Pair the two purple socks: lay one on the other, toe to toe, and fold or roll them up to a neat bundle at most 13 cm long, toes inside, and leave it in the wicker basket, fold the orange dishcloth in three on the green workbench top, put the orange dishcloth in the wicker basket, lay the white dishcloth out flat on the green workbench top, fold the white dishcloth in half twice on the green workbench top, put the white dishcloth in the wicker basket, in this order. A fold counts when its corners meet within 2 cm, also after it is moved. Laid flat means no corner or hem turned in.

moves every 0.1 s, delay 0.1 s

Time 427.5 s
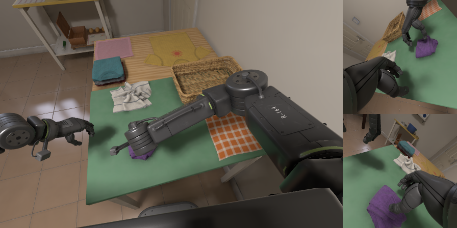C555 R467630311491600498468499595049t513508605i518570605m503570605r490571602l477573591e549569313 L424621306500600500436500423033t513483605i518438605m503438605r489437602l477436592e372550231 E492555

L502499499500500500500
hold
L501499499
hold
R501500499
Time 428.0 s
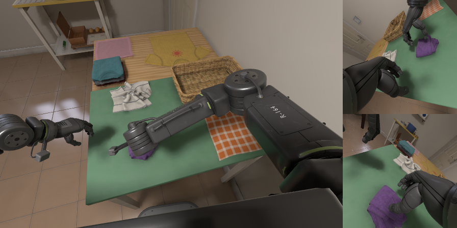C555 R467630311492600498469499595049t513508605i518570605m503570605r490571602l477573591e548568313 L424621306500600500437500423033t513483605i518438605m503438605r489437602l477436592e372550230 E492555

R498509494e493498500
R495520489500499500500e485501498
R495529488e484507496
R497532492e491513495
R500529496e495515494
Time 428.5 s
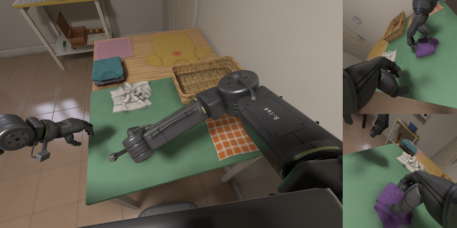C555 R465637308492600498468499595049t513508605i518570605m503570605r490571602l477573591e545569312 L424621306500600500436500423033t513483605i518438605m503438605r489437602l477436592e372550230 E492555

R501523498e497513495
R501515499
hold
hold
hold
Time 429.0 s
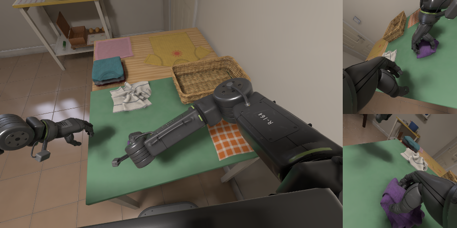C555 R465644307492600498468499595049t512508605i518570605m503570605r490571602l477573591e543574310 L424621306500600500436500423033t513483605i518438605m503438605r489437602l477436592e372550230 E492555

Rm500501501
Rt500504500i500495500m500496501r500495500l500495500
Rl500494500
Rt500504500i500495500m500495500r500495500l500494500
Rt500504500i500495500m500495500r500495500l500494500
Rt500504500i500495500m500495500r500495500l500494500
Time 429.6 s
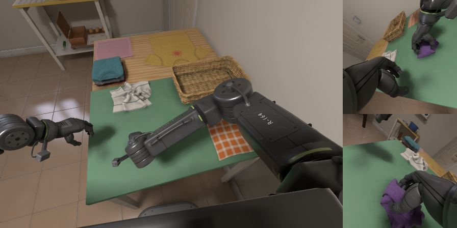C555 R465644308492600498468499595043t513511605i518567605m503567605r490566602l477566592e543574310 L424621306500600500436500423033t513483605i518438605m503438605r489437602l477436592e372550230 E492555

Rt500504500i500495500m500495500r500495500l500494500
Rt500505500i500495500m500495500r500495500l500495500
Ri500495500r500495500l500495500
Rt500505499i500495500m500496500r500495500l500495500
Rt500506499i500495500m500496500r500495500l500495500
